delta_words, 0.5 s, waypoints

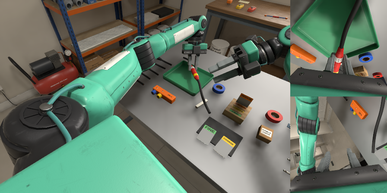R 229 334 408, -83 56 1, 55 83 11, 46. L 244 503 668, 3 91 -42, 100 -2 2, 20. Camera 1450, 0 73 68, 100 0 0

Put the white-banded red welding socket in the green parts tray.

R right 0 tipaway 0 L down 26 away 4 tipaway 0 close 20
